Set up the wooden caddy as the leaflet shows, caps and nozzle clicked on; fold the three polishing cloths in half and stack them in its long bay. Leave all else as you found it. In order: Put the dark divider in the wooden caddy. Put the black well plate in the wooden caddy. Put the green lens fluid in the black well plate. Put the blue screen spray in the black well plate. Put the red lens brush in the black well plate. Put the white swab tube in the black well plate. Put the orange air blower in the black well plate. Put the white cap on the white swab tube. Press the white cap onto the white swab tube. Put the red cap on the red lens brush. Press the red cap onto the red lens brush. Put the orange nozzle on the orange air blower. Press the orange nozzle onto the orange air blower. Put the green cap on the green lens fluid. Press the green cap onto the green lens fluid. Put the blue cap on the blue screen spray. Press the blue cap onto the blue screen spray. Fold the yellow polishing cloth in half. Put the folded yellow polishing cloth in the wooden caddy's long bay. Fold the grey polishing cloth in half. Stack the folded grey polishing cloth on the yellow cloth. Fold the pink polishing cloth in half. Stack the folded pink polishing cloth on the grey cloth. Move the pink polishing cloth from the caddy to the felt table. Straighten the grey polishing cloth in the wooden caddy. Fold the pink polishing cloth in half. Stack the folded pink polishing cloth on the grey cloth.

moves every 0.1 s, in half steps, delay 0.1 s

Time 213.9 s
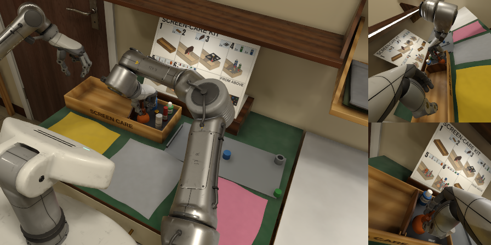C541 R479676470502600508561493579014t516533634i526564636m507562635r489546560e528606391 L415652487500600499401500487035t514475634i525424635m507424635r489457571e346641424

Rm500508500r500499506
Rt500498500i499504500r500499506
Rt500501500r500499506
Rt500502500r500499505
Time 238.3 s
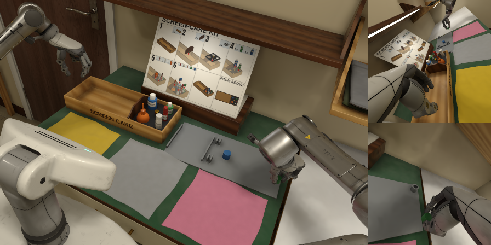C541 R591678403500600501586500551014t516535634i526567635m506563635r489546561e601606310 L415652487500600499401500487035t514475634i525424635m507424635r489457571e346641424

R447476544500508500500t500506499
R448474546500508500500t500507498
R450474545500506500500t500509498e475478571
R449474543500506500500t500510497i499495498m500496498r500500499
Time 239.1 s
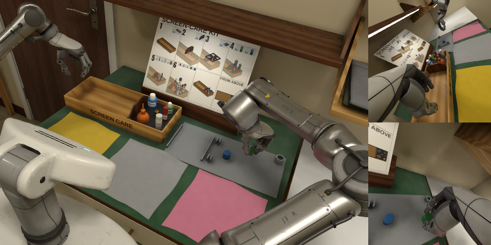C541 R569668422500600500591500542014t516535634i526567635m506563635r489546560e591599338 L415652487500600499401500487035t514475634i525424635m507424635r489457571e346641424

R449474543500506500500t499510498
R451476542502506499500t499510498
R450482545502504499500t499510498
R450488545t499510497
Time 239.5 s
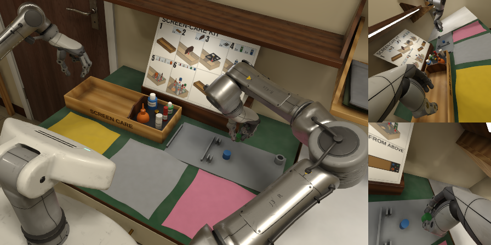C541 R560663431500600500592500538013t516535634i526567635m506563635r489546560e585597348 L415652487500600499401500487035t514475634i525424635m507424635r489457571e346641424

R448494546t499508498
R448498546t499510497i499494499
R448500546t499510497e450502558
R448500546t499510497e448502555
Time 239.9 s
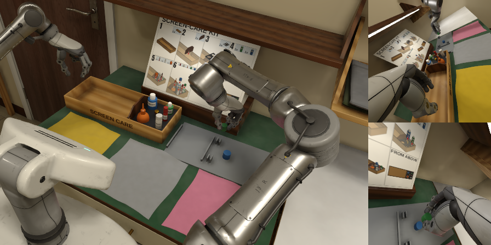C541 R548663442501600499592500538013t516535634i526567635m506563635r489546560e573597362 L415652487500600499401500487035t514475634i525424635m507424635r489457571e345641424

R448498546t499509497
R448498546t499509497
R446498546t499509497
R448498546t499510497
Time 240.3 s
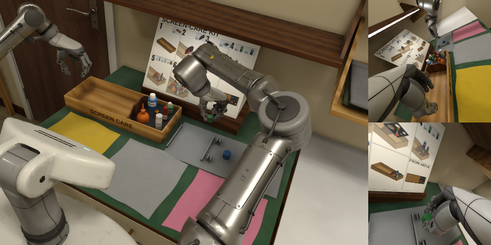C541 R536663453500600499592500538013t516535634i526567635m506563635r489546560e562598373 L415652487500600499401500487035t514475634i525424635m507424635r489457571e345641424

R448498546t499510497
R448498546t499510497
R448498546t499509497
R447498544t499509497
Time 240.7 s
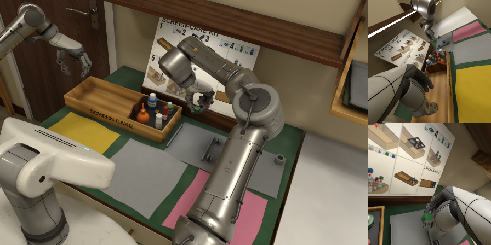C541 R525663463500600499592500538013t516535634i526567636m506563635r489546560e550601381 L415652487500600499401500487035t514475634i525424635m507424635r489457571e345641424

R447500544t498509498
R448500546t498509498
R448498546t498510498
R448498546t498510497
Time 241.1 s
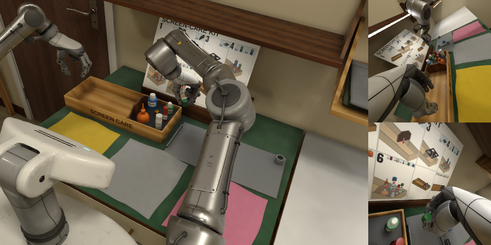C541 R515663472500600499593500538014t516535634i526566635m506563635r489546560e539604387 L415652487500600499401500487035t514475634i525424635m507424635r489457571e345641424

R448500546t498510497
R451506542t498510497i498494498
R465516529t498510497
R482526515t498510497
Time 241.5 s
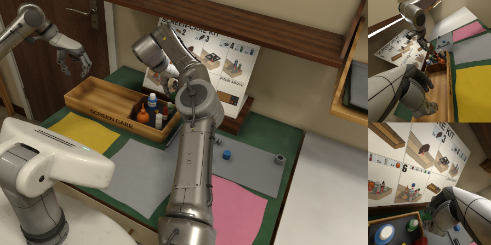C541 R504664483500600499592500538013t516535634i525567635m506563635r489546560e519611394 L415652487500600499401500487035t514475634i525424635m507424635r489457571e346641424

R497528503t498508497i499495498m500497499
R501524497t498506498m500498499
R503514497t498506498
R501504497500502500500t498506498i500496499
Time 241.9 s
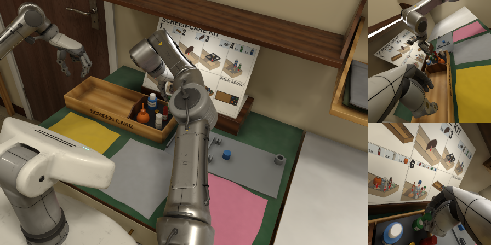C541 R503669483500600500592500538014t516535634i525567635m506563635r489546560e518614395 L415652487500600499401500487035t514475634i525424635m507424635r489457571e346641424

Rt498507498
Rt497507498
Rt497507499i499496499r500500501
R502498495t497507499
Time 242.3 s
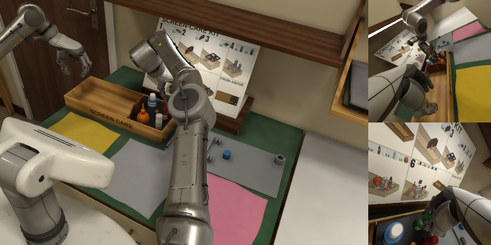C541 R503670484501600500593500537014t516535634i526567635m506563635r489546560e518614395 L415652487500600499401500487035t514475634i525424635m507424635r489457571e345641424

R502498495502500499500t497507498
R504498494504500498500t497507498
R503498492503500497500t497507498
R501502493t497506498
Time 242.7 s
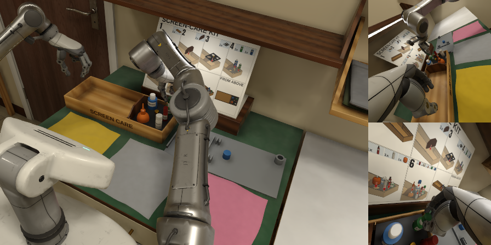C541 R504670483502600501593498537014t516535634i526567635m506563635r489546561e519613395 L415652487500600499401500487035t514475634i525424635m507424635r489457571e345641424

R500506496t497506498
R501510497t497507498
R501508497t497507498
R500506496t497507498
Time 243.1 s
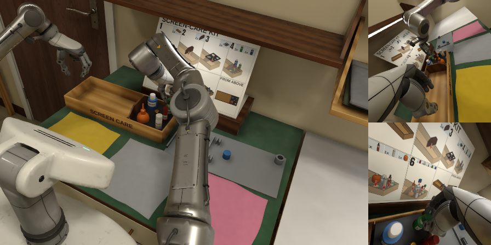C541 R503672483502600501593497537014t516535634i526567635m506563635r489546561e519614395 L415652487500600499401500487035t514475634i525424635m507424635r489457571e346641424

Rt497507498
R502500495t497507498
Rt497507498
Rt497507498
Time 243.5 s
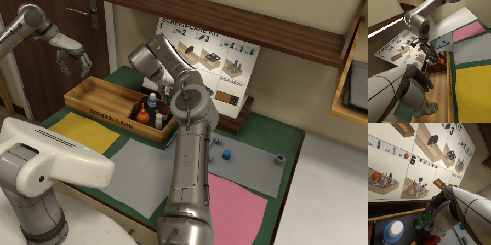C541 R503672483502600501593497537014t516535634i526567635m506563635r489546561e520614395 L415652487500600499401500487035t514475634i525424635m507424635r489457571e346641424

Rt497507498
R501498497t497507498
R501500497t497507498
R501502497t497507498
R501506497t497507498
R502508495t497507498
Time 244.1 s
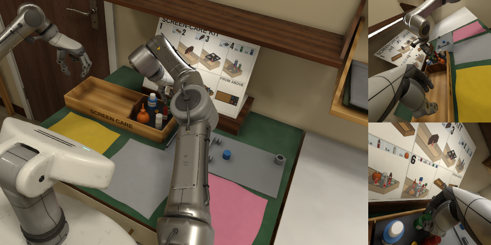C541 R503673483502600501593497537014t516535634i526567635m506563635r489546561e519615395 L415652487500600499401500487035t514475634i525424635m507424635r489457571e346641424

R502506495t497507498
R503502497t497507498
R501500497t497507498
Rt497507498
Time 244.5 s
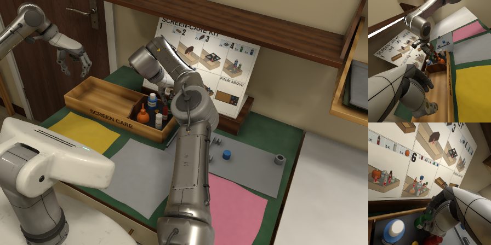C541 R504674483502600501593497537014t516535634i526567635m506563635r489546561e520615395 L415652487500600499401500487035t514475634i525424635m507424635r489457571e346641424

Rt497507498
Rt497507498
Rt497505499i499496499m500499500
Rt499502500i500499500
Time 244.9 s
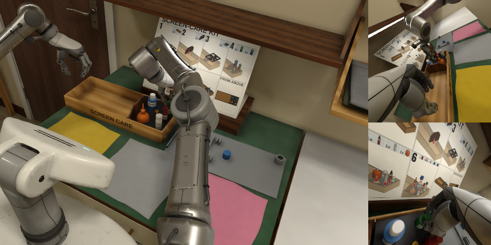C541 R503674483502600501593497537014t516535634i526567635m506563635r489546561e520616395 L415652487500600499401500487035t514475634i525424635m507424635r489457571e346641424

Rt500499500i500501500m500501500
hold
Rt500499500i500501500m500501500
Rt500499500i500501500m500501500
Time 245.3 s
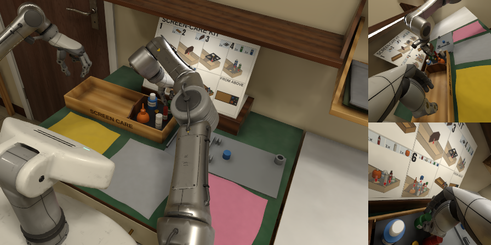C541 R503674483502600501593497537017t516533634i526568635m506564635r489546561e520616395 L415652487500600499401500487035t514475634i525424635m507424635r489457571e346641424

Rt500497500i500503500m500503500
Rt499494500i500507500m500509500r500499503
Ri500505500m500509500r500499505
Rr500499506
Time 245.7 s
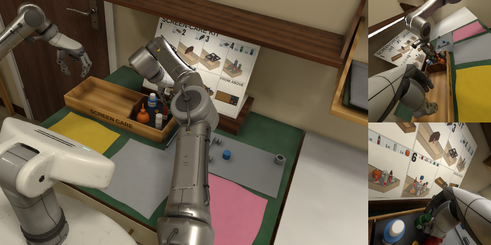C541 R504674483502600501593497537029t515528634i526574635m506572635r489545564e520616395 L415652487500600499401500487035t514475634i525424635m507424635r489457571e346641424

Rr500499506
Rr500498505
hold
Rr500499502
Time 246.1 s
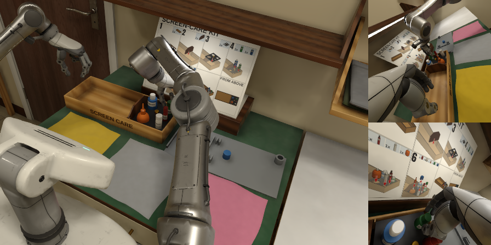C541 R503674483502600501593497537031t515527634i526574635m506574635r489543571e520616395 L415652487500600499401500487035t514475634i525424635m507424635r489457571e346641424

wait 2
R501492497
R501486497
R500478496
R502474495
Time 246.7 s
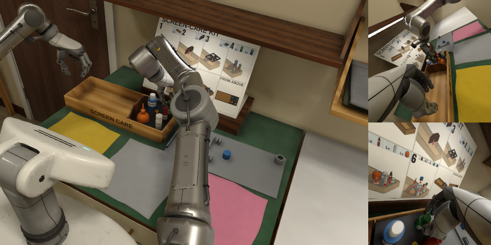C541 R503673483502600501593497537031t515527634i526574635m506574635r489543571e519614395 L415652487500600499401500487035t514475634i525424635m507424635r489457571e345641424

R502478495
R501486497
R501492497
hold
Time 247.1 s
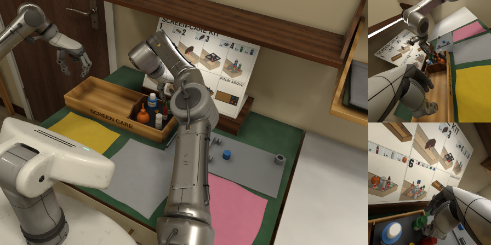C541 R504669483502600501593497537031t515527634i526574635m506574635r489543571e519613395 L415652487500600499401500487035t514475634i525424635m507424635r489457571e346641424

hold
hold
Rt501504500i500496500m500497500
Rt501506500i500495500m500495500
Ri500495500
